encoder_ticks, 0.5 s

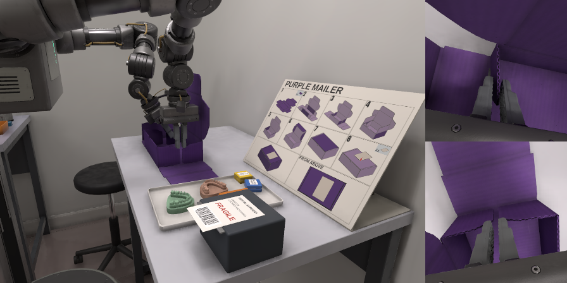R joints 104 11 -121 111 -59 4 97, 458 -105 70, 0 0 -100, -100 0 0, 9. L joints 95 11 -119 123 -71 -39 21, 482 104 46, 49 -6 -87, -3 -100 5, 11. Torso joints 709. Base. Camera 221 -893 330, 39 87 -29, 92 -40 0
3237,2174,671,3308,1375,2091,3149,9,3125,2169,696,3443,1242,1600,2285,11,709,0,0,2048

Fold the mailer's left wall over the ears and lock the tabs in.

3229,2175,666,3302,1379,2088,3143,11,3150,2142,656,3440,1243,1623,2321,0,706,0,0,2048
